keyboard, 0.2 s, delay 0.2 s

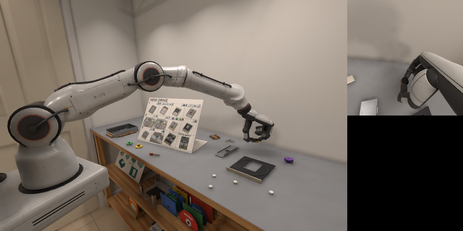R 402 371 841, 2 100 0, 99 -2 11, 11, tips 25 43 154, 25 87 156, 9 64 89, -14 60 80, -31 60 72. Base. Camera 419, -2 23 97, 100 7 0

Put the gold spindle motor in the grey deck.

> a39 r31 w5 q2 x11
